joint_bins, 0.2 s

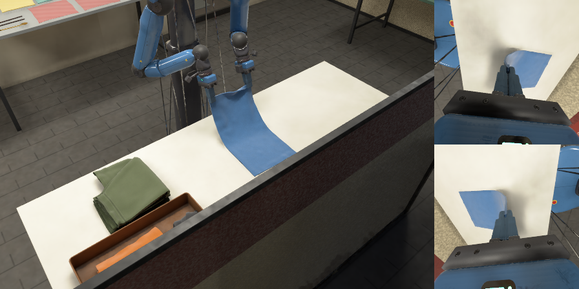R joints -39 -28 146 -14 -102 -56, 287 -114 193, 36 0 -93, -93 0 -36, 3. L joints -39 -25 144 -14 -102 -56, 295 106 188, 36 1 -93, 93 0 36, 6. Torso joints 756. Base. Camera 1419 -946 1246, -57 44 -69, 61 79 0

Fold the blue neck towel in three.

123 122 127 132 128 136 5 123 122 127 133 127 135 20 128 128 128 128
